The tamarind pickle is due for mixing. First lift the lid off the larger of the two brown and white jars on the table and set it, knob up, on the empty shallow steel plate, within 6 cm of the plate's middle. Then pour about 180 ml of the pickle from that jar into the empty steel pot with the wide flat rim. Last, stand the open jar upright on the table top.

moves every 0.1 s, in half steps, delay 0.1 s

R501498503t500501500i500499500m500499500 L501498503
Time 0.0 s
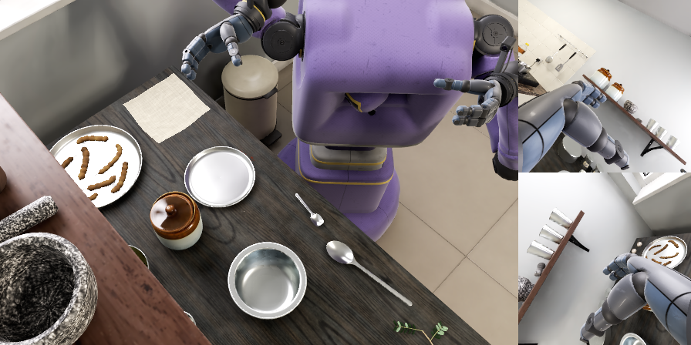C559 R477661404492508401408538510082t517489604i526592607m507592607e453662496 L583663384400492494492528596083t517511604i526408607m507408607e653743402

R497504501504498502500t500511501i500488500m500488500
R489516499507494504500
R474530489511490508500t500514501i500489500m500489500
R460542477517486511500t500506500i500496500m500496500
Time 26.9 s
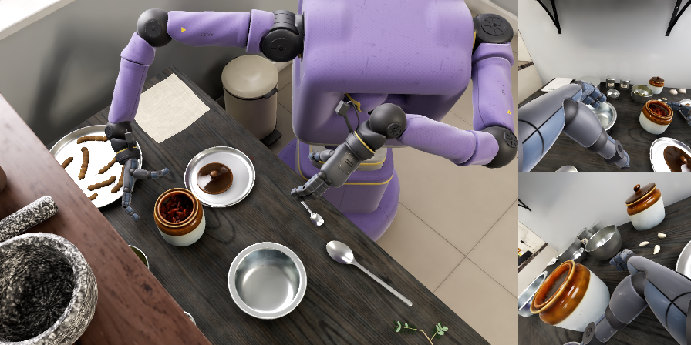C559 R429770392585530457449526418082t517469590i526613592m507613592e434703477 L524718376439577522534500594083t517511604i526408607m507408607e627715395

hold
hold
hold
hold
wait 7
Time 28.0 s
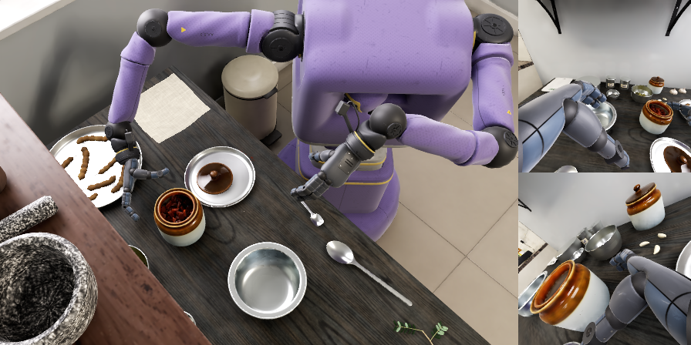C559 R429770392585530457449526418082t517469590i526613592m507613592e434703477 L524718376439577522534500594083t517511604i526408607m507408607e627715395

hold
hold
hold
hold
hold
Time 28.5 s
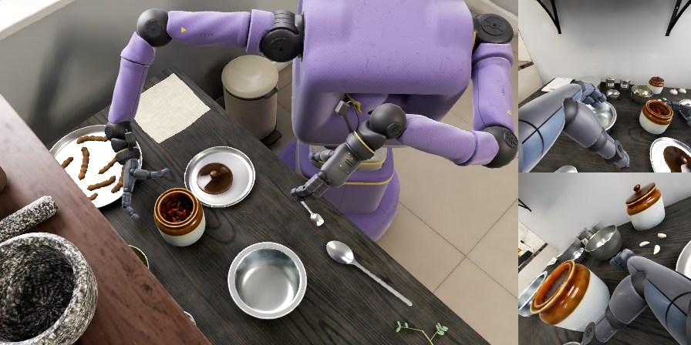C559 R429770392585530457449526418082t517469590i526613592m507613592e434703477 L524718376439577522534500594083t517511604i526408607m507408607e627715395

hold
hold
hold
hold
hold
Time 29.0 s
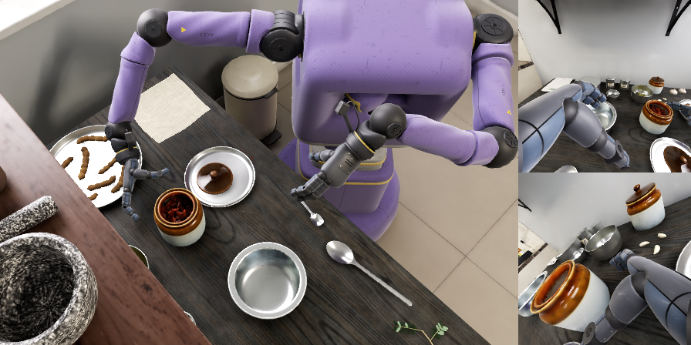C559 R429770392585530457449526418082t517469590i526613592m507613592e434703477 L524718376439577522534500594083t517511604i526408607m507408607e627715395

hold
hold
hold
hold
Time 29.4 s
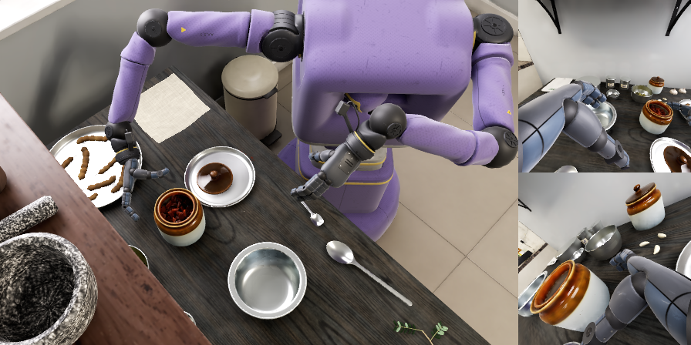C559 R429770392585530457449526418082t517469590i526613592m507613592e434703477 L524718376439577522534500594083t517511604i526408607m507408607e627715395

hold
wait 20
R511498497
R521500491
R530500486
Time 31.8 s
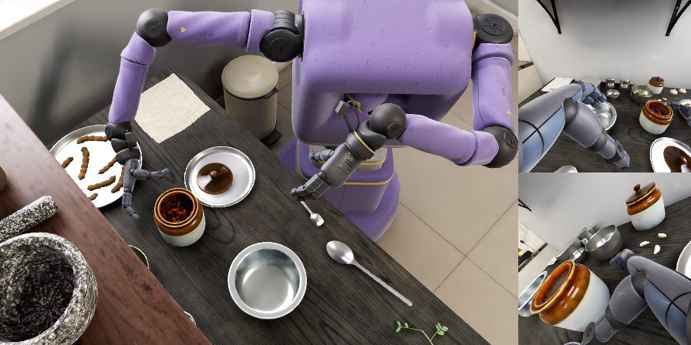C559 R430770391585530457449526418082t517469590i526613592m507613592e434703476 L524718376439577522534500594083t517511604i526408607m507408607e627715395

R536500483
R543502479
R543502478
R537502481
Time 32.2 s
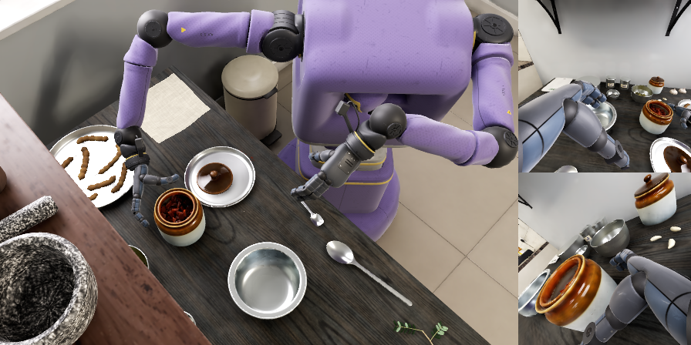C559 R437771387585530457449526418082t517469590i526613592m507613592e434704476 L524718376439577522534500594083t517511604i526408607m507408607e627715395

R530500486
R523498490
R516498495
R510498498
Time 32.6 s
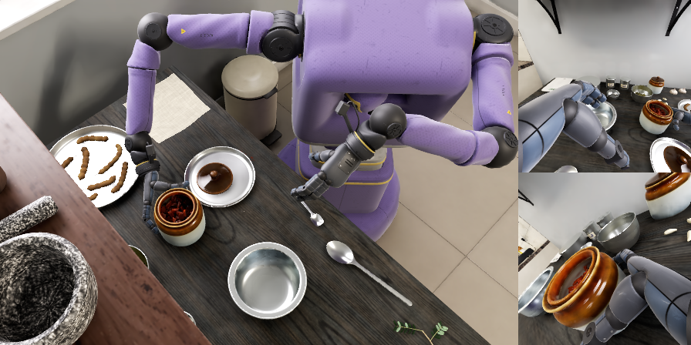C559 R444771383585530457449526418082t517469590i526614591m507614591e434706476 L524718376439577522534500594083t517511604i526408607m507408607e627715395

hold
Rm500498501
hold
hold
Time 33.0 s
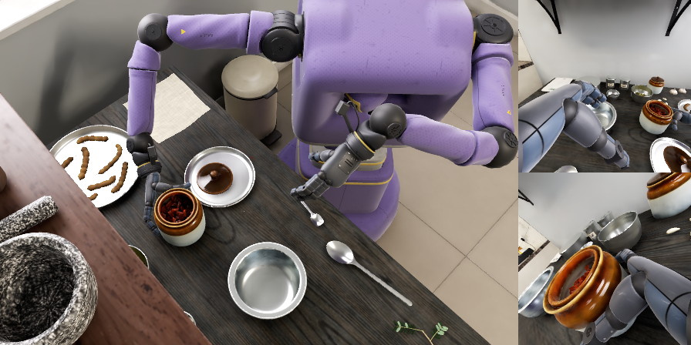C559 R444772382585530457449526418082t517469590i526614591m507614591e434706476 L524718376439577522534500594083t517511604i526408607m507408607e627715395

Rm500497502
hold
hold
hold
Rm500497502
Rm500496502
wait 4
Rm500496503
hold
Rm500495503
hold
hold
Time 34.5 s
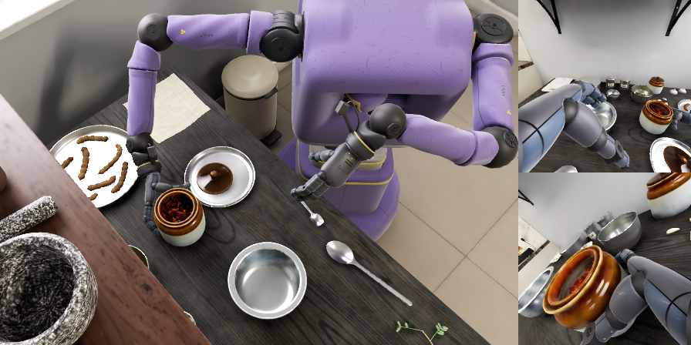C559 R444772382585530457449526418082t517469590i526614592m507614592e434706476 L524718376439577522534500594083t517511604i526408607m507408607e627715395

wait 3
Rm500495503
hold
hold
Rm500494503
hold
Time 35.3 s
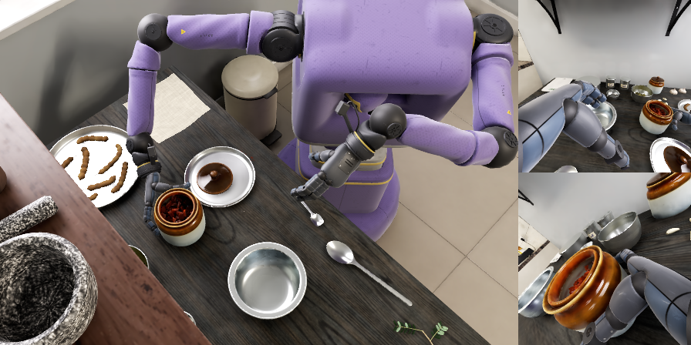C559 R444772382585530457449526418082t517469590i526613592m507613592e434706476 L524718376439577522534500594083t517511604i526408607m507408607e627715395

hold
hold
hold
hold
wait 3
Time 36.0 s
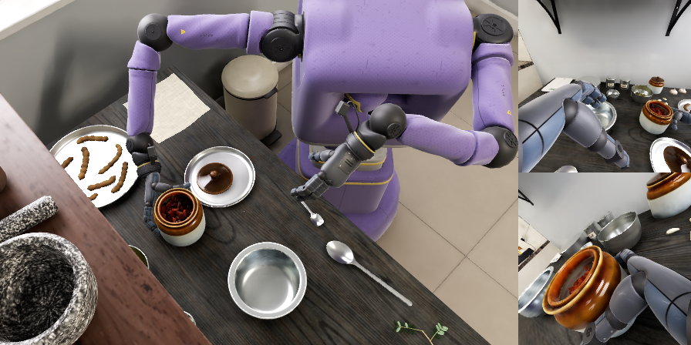C559 R444772382585530457449526418082t517469590i526613592m507613592e434706476 L524718376439577522534500594083t517511604i526408607m507408607e627715395

hold
hold
Rm500494503
hold
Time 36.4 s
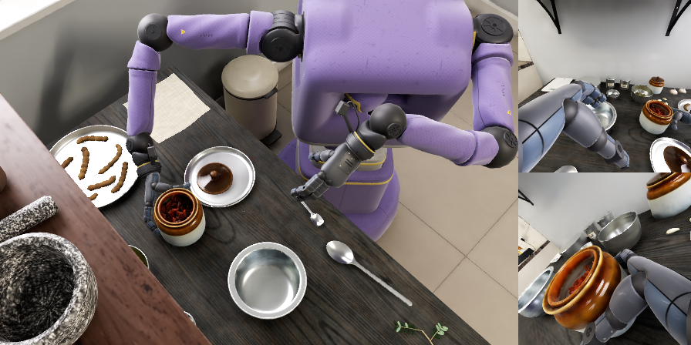C559 R444772382585530457449526418082t517469590i526613592m507613592e434706476 L524718376439577522534500594083t517511604i526408607m507408607e627715395

hold
hold
hold
hold
Lt500502499i500498499m500498499
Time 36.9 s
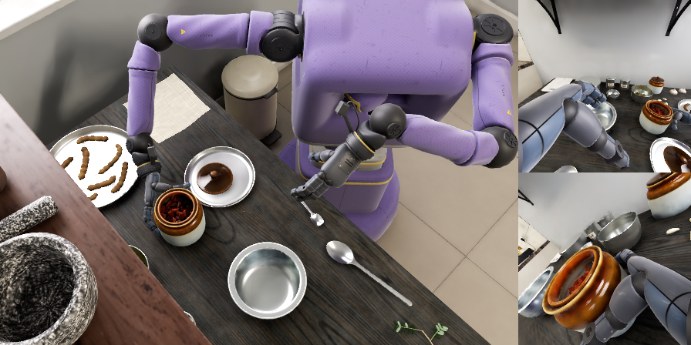C559 R444772382585530457449526418082t517469590i526613592m507613592e434706476 L524718376439577522534500594083t517511604i526408607m507408607e627715395

Lt500508497i500492496m500492496
Lt499514492i500485491m500485491
Lt498516489i500484488m500484489
Lt499513489i500486489m500490492
Lm500492493
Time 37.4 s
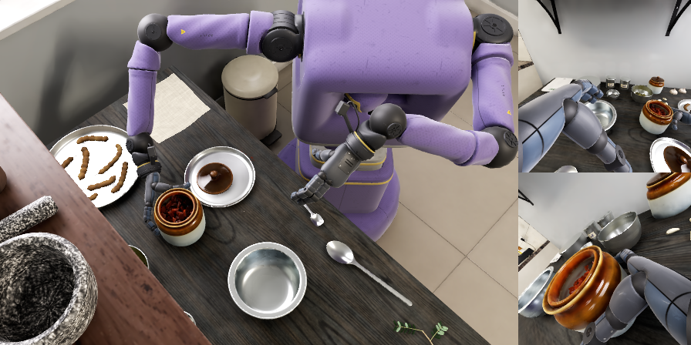C559 R444772382585530457449526418082t517469590i526613592m507613592e434706476 L524718376439577522534500594083t516524598i526395599m507395599e627715395

hold
Lt501501498
hold
hold
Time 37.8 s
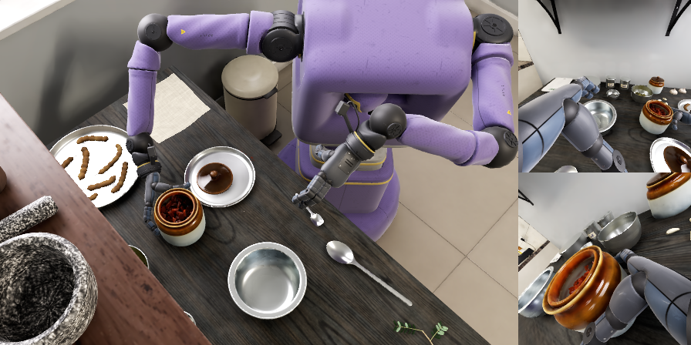C559 R444772382585530457449526418082t517469590i526613592m507613592e434706476 L524718376439577522534500594083t516530591i526387592m507387592e627715395

R507496504 L503498504
R513498500m500493503 L503504504502500501500
R522498498 L503512504503500504500
R532498494498496499500 L504522502506500506500
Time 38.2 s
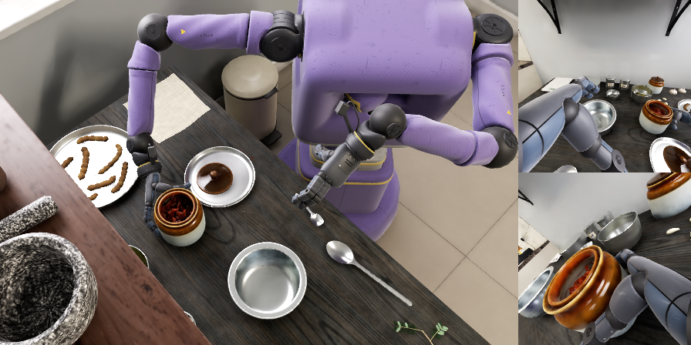C559 R444772382585530456449526418082t517469590i526613592m507613592e434706476 L524718376439576522534500594083t517530590i526387592m507387592e628716395

R543500491499494497500 L505530503508500506500
R554502488501492498500 L507536504509500509500
R559502486500492500500 L505542503511498513500
R568504486501492498500 L504552505513498514500
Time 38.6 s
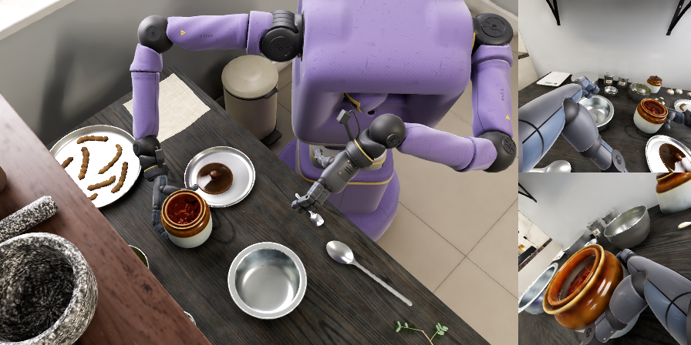C559 R451772380586530458451526417082t517469590i526614591m507614591e433708475 L524725377435572526534497594083t517530590i526387592m507387592e630722395

R573504491501492498500m500492505 L504556505513500514500
R574502496501490498500 L504558505513500514500
R576502502501490498500 L504556505513498514500
R575500508501490498500t499501500 L506558506513498514500
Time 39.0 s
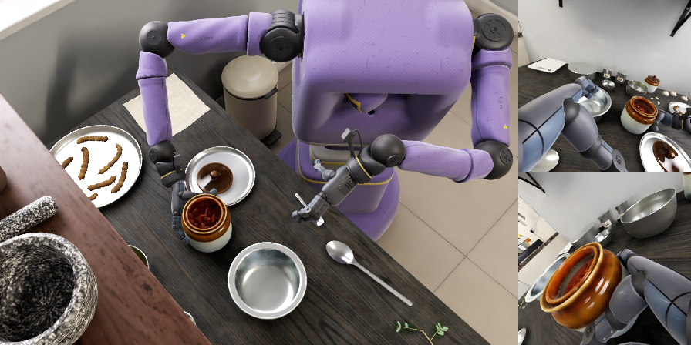C559 R464773378588530463455525414082t517469590i526614591m507614591e433712474 L524737378428562532534490594083t517530590i526387592m507387592e634734397

R576500515501490498500m500491505 L506558506513498514500
R576500520501492498500t499501500 L505558507515500515500
R573500525502494496500 L504558505515500515500
R572500531502494496500m500491505 L504558505513498514500
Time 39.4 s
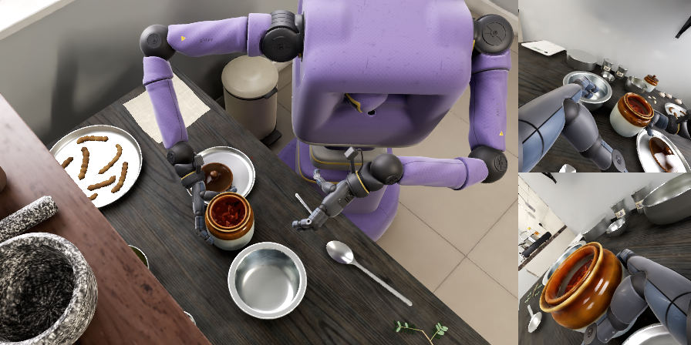C559 R478773379590531468460525412082t517469590i526614592m507614592e434714474 L525750379422550537534484593083t517530590i526387592m507387592e637746402

R568500534 L503556506514498512500e505546530
R564500534 L503550506512498511500
R556500532t501500500m500491505 L504544505510498512500
R549500528502496501500 L504536505509500509500
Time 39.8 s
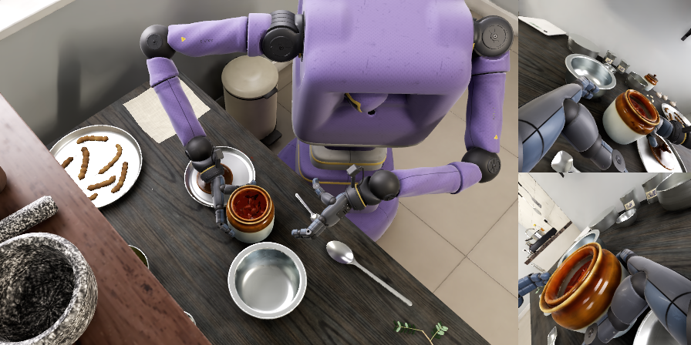C559 R491773385591530470462525411082t516469590i526613592m507613592e434714474 L525763380417538541535478591083t517530590i526387592m507387592e639756408

R540498523m500490505 L503530504508500506500
R534498520t501500500 L503520504506500506500
R526500516 L503514504503500504500
R519500510 L504506502501500503500
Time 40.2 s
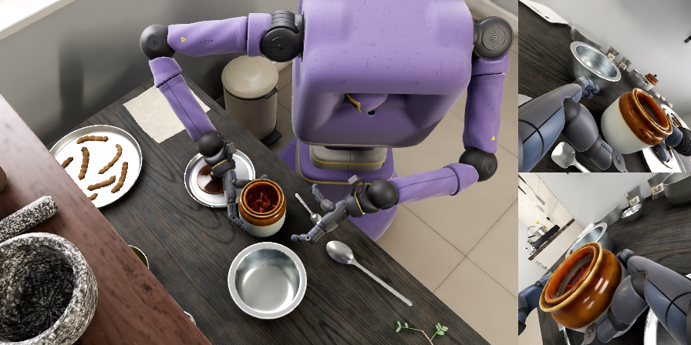C559 R497773389591530471463525411082t517469590i526614592m507614592e434714474 L525770380415531543536474590083t517530590i526387592m507387592e640760411

Rt501500500
hold
Rm500490505
R507498504t501500501 L501496503
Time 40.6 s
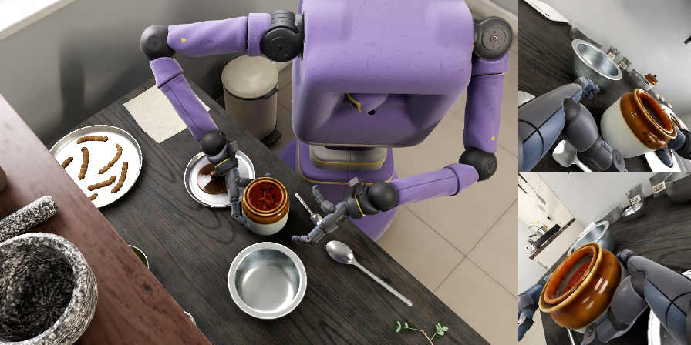C559 R499773390591530471463525410082t517469590i526613592m507613592e434714474 L525771380415530543536475590083t517530590i526387592m507387592e640761412

hold
hold
hold
hold
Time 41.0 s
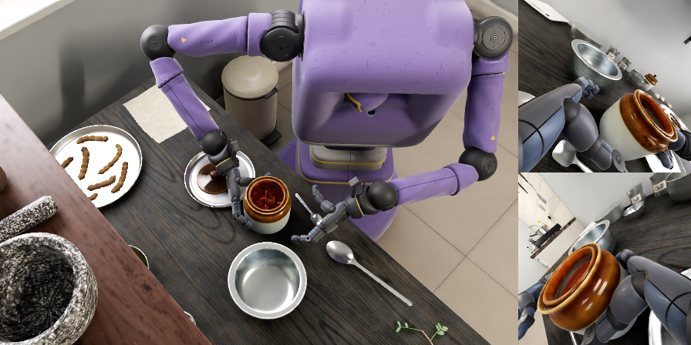C559 R500773390591530471464525410082t517469590i526612593m507612593e434714474 L525771380415530543536475590083t517530590i526387592m507387592e640761412

Rm500492503
hold
Rm500493503
hold
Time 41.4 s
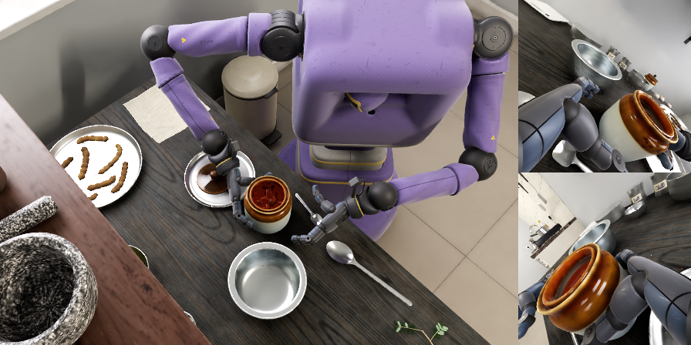C559 R500773390591530472464525410082t517469590i526611593m507611593e434714474 L525771380415530543536475590083t517530590i526387592m507387592e640760412

Rm500494503
Rt501500499
Rm500495502
hold
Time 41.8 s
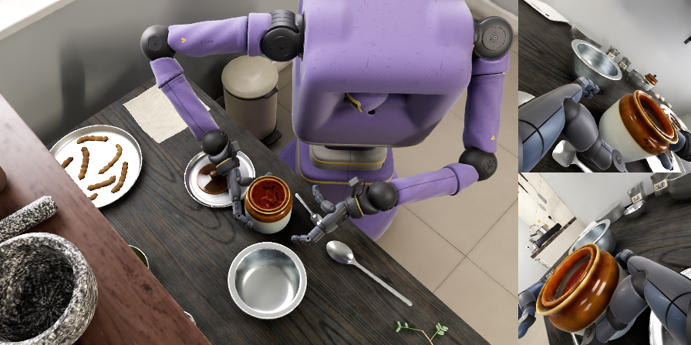C559 R500773390591530472464525410082t517469590i526611593m507611593e434715474 L525771380415530543536475590083t517530590i526387592m507387592e640760412

hold
Rt502500500m500496502
hold
Rm500497501
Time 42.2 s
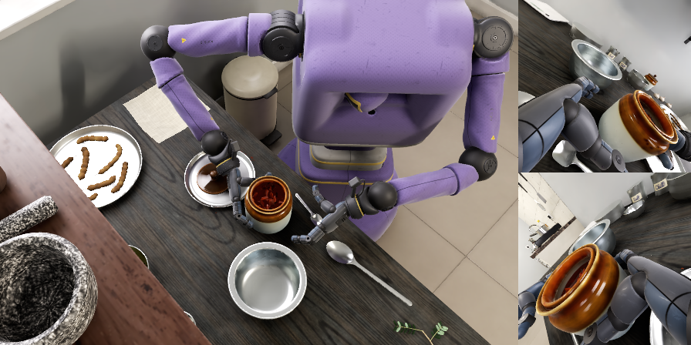C559 R500773390591530472464525410082t518469589i526611593m507611593e434715474 L525771380415530543536474590083t517530590i526387592m507387592e640760412

hold
hold
Rm500497501
Rm500498501
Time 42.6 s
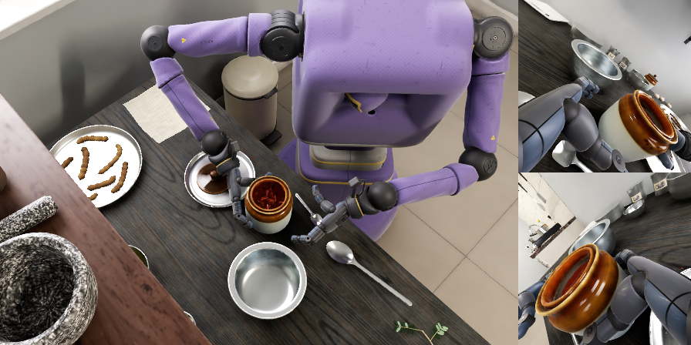C559 R500773390591530472464525410082t518469589i526611593m507611593e434715474 L525771380415530543536474590083t517530590i526387592m507387592e640760412

hold
hold
hold
Rt500500501m500499500
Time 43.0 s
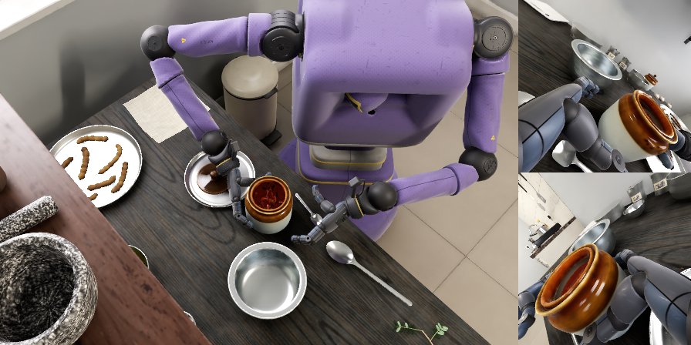C559 R500773390591530472464526410082t518469589i526612593m507612593e434715474 L525771380415530543536474590083t517530590i526387592m507387592e640760412

hold
hold
Rm500499500
Rt501500500m500501500
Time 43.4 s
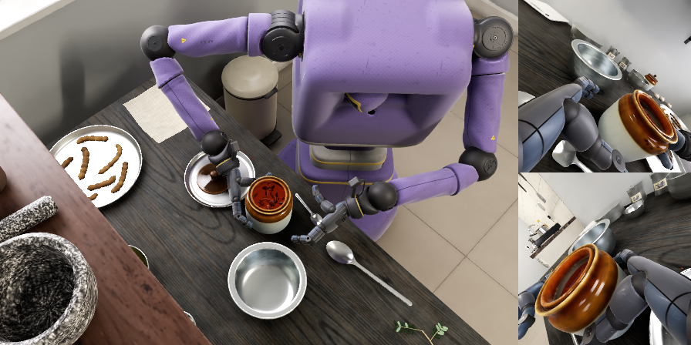C559 R500773390591530472464526410082t517469590i526612592m507612592e434714474 L525771380415530543536474590083t517530590i526387592m507387592e640760412

Rt500500499
hold
hold
hold
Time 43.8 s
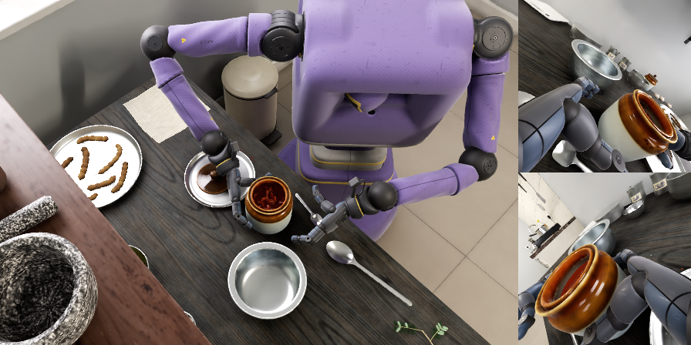C559 R500773390591530472464526410082t517469590i526613592m507613592e434714474 L525771380415530543536474590083t517530590i526387592m507387592e640760412

Rt501500500
hold
hold
hold
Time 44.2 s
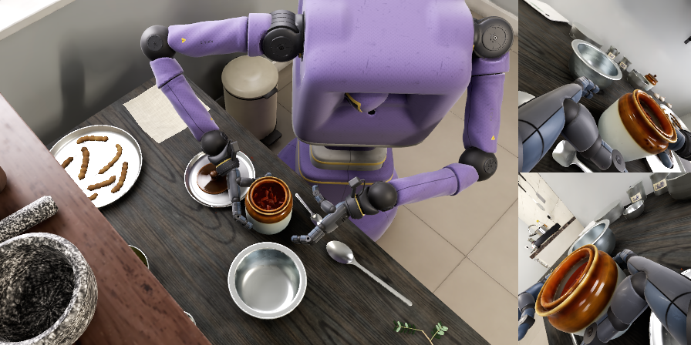C559 R500773390591530472464526410082t518469590i526613592m507613592e434714474 L525771380415530543536474590083t517530590i526387592m507387592e640760412

Rt501500501
hold
hold
Rt500499500
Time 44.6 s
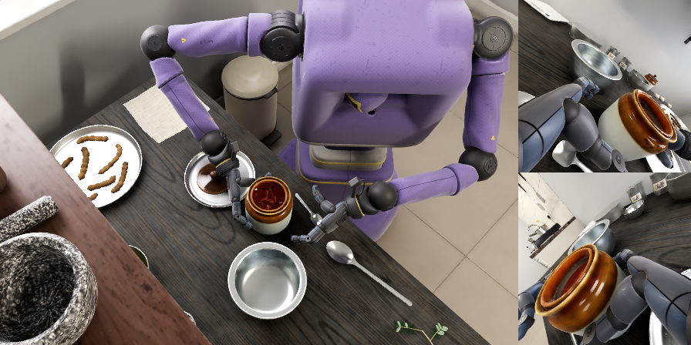C559 R500773390591530472464526410082t518469590i526613592m507613592e434714474 L525771380415530543536474590083t517530590i526387592m507387592e640761412

Rt500500499
Rt499500499
hold
hold
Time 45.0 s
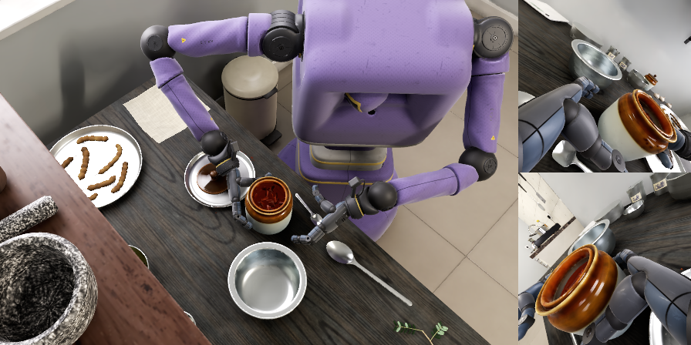C559 R500773390591530472464526410082t517469590i526613592m507613592e434714474 L525771380415530543536474590083t517530590i526387592m507387592e640760412

hold
hold
hold
hold
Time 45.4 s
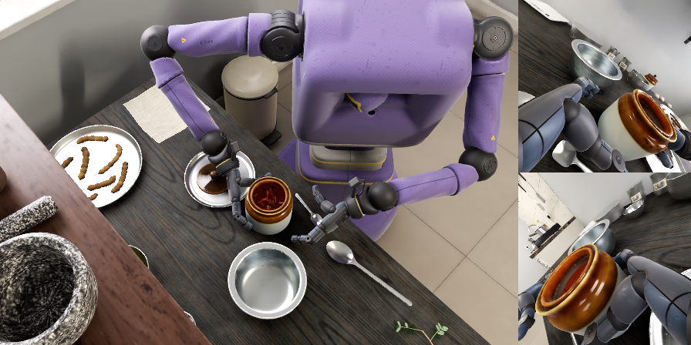C559 R500773390591530472464526410082t517469590i526613592m507613592e434714474 L525771380415530543536474590083t517530590i526387592m507387592e640761412

hold
hold
hold
hold
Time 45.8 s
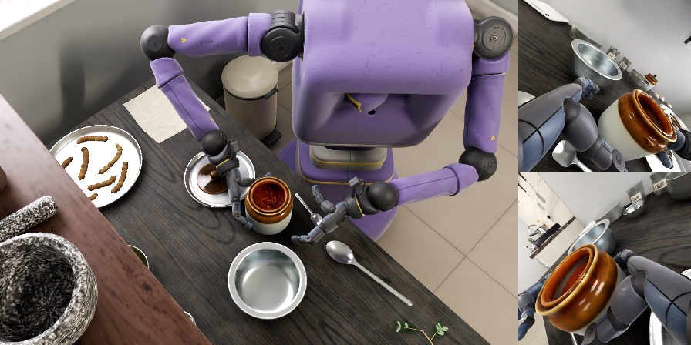C559 R500773390591530472464526410082t517469590i526613592m507613592e434714474 L525771380415530543536474590083t517530590i526387592m507387592e640761412

hold
hold
hold
hold
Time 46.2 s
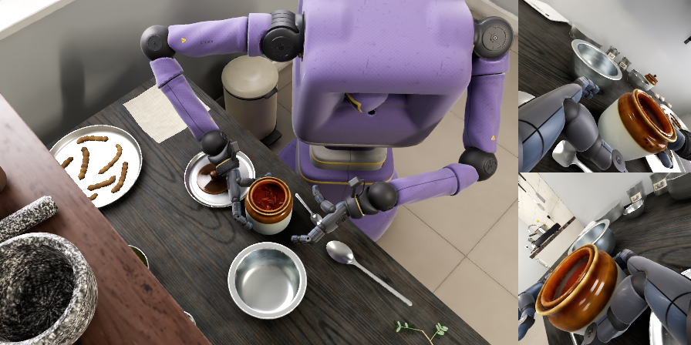C559 R500773390591530472464526410082t517469590i526613592m507613592e434714474 L525771380415530543536474590083t517530590i526387592m507387592e640761412

hold
hold
hold
hold
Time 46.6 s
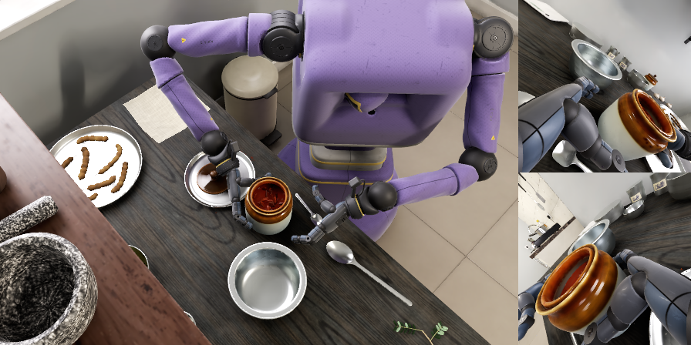C559 R500773390591530472464526410082t517469590i526613592m507613592e434714474 L525771380415530543536474590083t517530590i526387592m507387592e640761412

hold
hold
hold
hold
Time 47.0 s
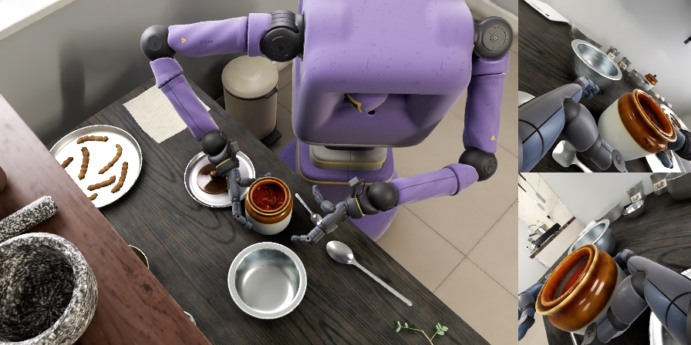C559 R500773390591530472464526410082t517469590i526613592m507613592e434714474 L525771380415530543536474590083t517530590i526387592m507387592e640761412

hold
hold
hold
hold
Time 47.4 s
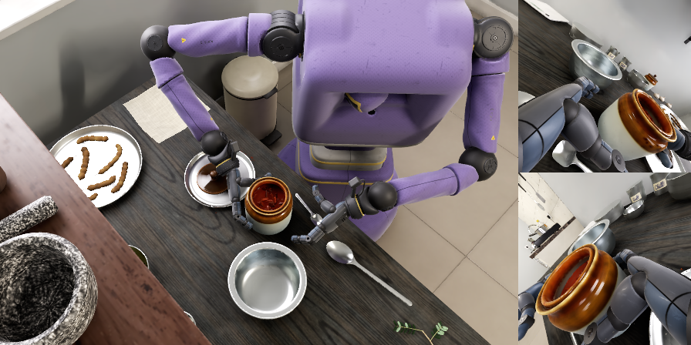C559 R500773390591530472464526410082t517469590i526613592m507613592e434714474 L525771380415530543536474590083t517530590i526387592m507387592e640761412

hold
hold
hold
hold
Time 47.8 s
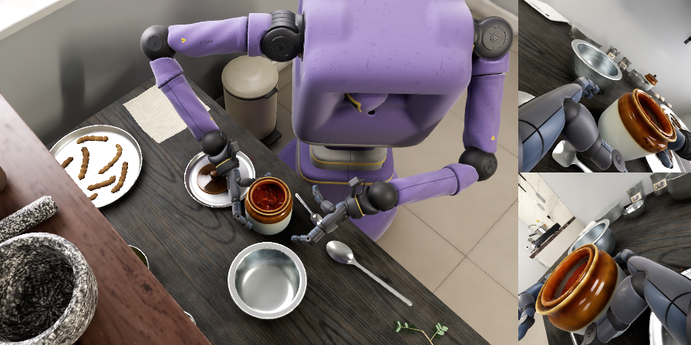C559 R500773390591530472464526410082t517469590i526613592m507613592e434714474 L525771380415530543536474590083t517530590i526387592m507387592e640761412

L492500507
L481502510
L472506515
L466508518
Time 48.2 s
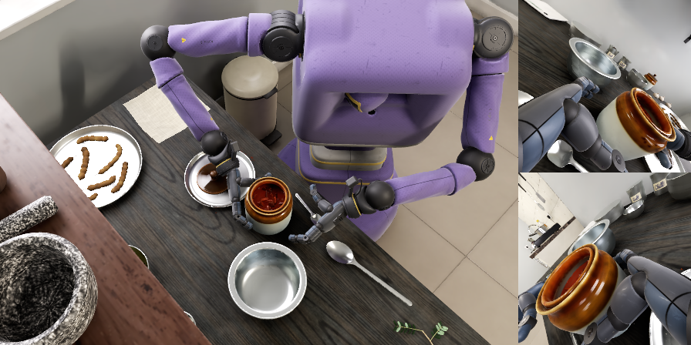C559 R500773390591530472464526410082t517469590i526613592m507613592e434714474 L523772381415530543536475590083t517530590i526387592m507387592e638761412

L460510520
L458510519
L464508517e465496502
L473504513e477488492
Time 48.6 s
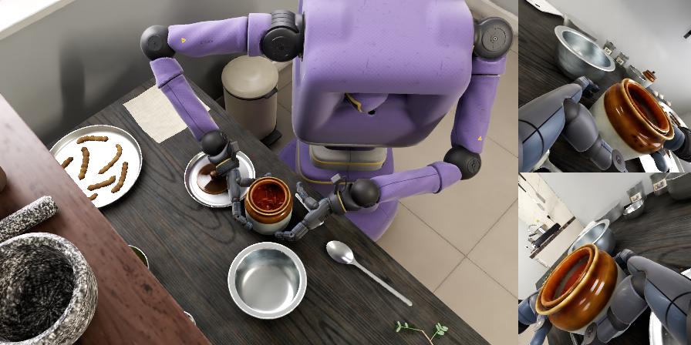C559 R500773390591530472464526410082t517469590i526613592m507613592e434714474 L514775385415530543536474590083t517530590i526387592m507387592e630762414

L484502509e485486490
L490500506e490490493
Le496494495
hold
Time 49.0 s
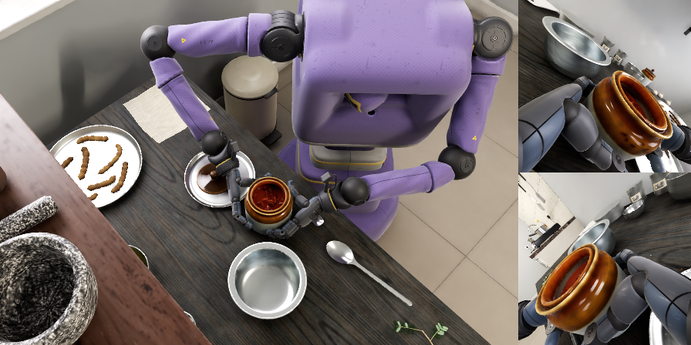C559 R500773390591530472464526410082t517469590i526613592m507613592e434714474 L510776386415530543536475590083t517530590i526387592m507387592e626760413

L503498504
hold
hold
Rt500504504i500494504m500494504 Lt500496505i500505505
